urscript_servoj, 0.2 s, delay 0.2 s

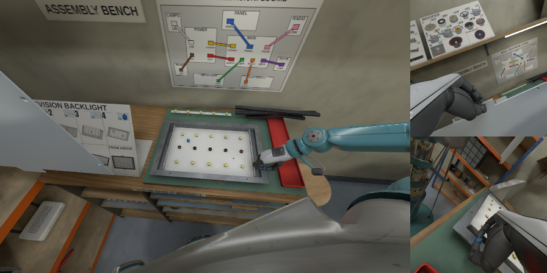R joints 44 85 -86 109 126 -24 -83, 300 -338 47, 3 6 -100, 41 91 6, 3, tips 19 33 107, 18 57 109, 6 46 62. L joints 101 68 -45 90 109 -92 19, 432 337 568, -1 -43 -91, -93 34 -15, 0, tips 15 -42 123, 21 -52 125, 4 -53 125. Torso joints 389. Base. Head -20 52. Camera 113 -25 619, 58 -21 -79, -34 -94 0
servoj([0.7635, 1.4818, -1.5060, 1.9037, 2.1963, -0.4169, -1.4471]) # right
rq_move(246) # right
set_thumb([0.019, 0.033, 0.107]) # right
set_index([0.018, 0.057, 0.109]) # right
set_middle([0.006, 0.046, 0.062]) # right
servoj([1.7593, 1.1870, -0.7854, 1.5647, 1.9019, -1.6109, 0.3260]) # left
rq_move(255) # left
set_thumb([0.015, -0.042, 0.123]) # left
set_index([0.021, -0.052, 0.125]) # left
set_middle([0.004, -0.053, 0.125]) # left
set_torso([0.389])
set_base([0.000, 0.000, 0.0000])
set_head([-0.3476, 0.9058])

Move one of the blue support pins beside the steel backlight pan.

servoj([0.7623, 1.4807, -1.5066, 1.9017, 2.1984, -0.4159, -1.4498]) # right
rq_move(243) # right
set_thumb([0.019, 0.031, 0.107]) # right
set_index([0.018, 0.058, 0.109]) # right
servoj([1.7625, 1.1851, -0.7851, 1.5622, 1.9011, -1.6140, 0.3266]) # left
set_thumb([0.020, -0.067, 0.111]) # left
set_index([0.019, -0.032, 0.114]) # left
set_middle([0.005, -0.042, 0.118]) # left
set_base([0.000, 0.000, -0.0001])
set_head([-0.3457, 0.9057])
